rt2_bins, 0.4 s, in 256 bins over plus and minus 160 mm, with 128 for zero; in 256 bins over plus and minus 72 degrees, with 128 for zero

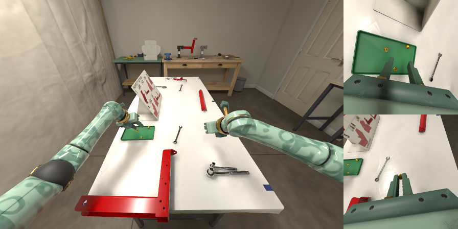R 611 -182 150, 70 18 -69, 24 -97 -1, 10. L 704 204 73, 42 -32 -85, -3 -94 34, 38. Base. Head 0 35. Camera 178 0 532, 82 0 -57, 0 -100 0

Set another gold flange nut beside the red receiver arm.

0 128 121 127 126 129 125 255 151 149 113 157 105 122 167 128 128 128 128 128
